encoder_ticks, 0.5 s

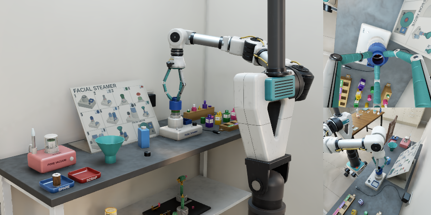R joints 112 37 -98 64 -80 97 -143, 665 -219 192, 2 0 -100, 99 -17 2, 29, tips 0 -19 198, 18 12 199, -19 11 199. Torso joints 300. Camera -630 1039 533, 73 -65 -21, -67 -74 0
3321,2464,930,2778,1143,3150,421,29,0,-19,198,18,12,199,-19,11,199,300

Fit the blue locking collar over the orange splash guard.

3309,2473,930,2798,1136,3133,431,15,0,-5,194,-1,-1,191,3,-1,191,300
